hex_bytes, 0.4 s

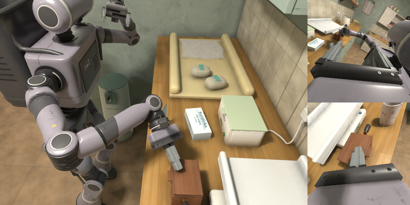R 74 593 398, 40 55 -73, -89 2 -46, 0. L -161 346 958, 12 7 -99, -95 -27 -13, 94. Camera 708, 0 65 76, 100 0 0

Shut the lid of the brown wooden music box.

7CE7FF819800800800FFF800800800800800800000
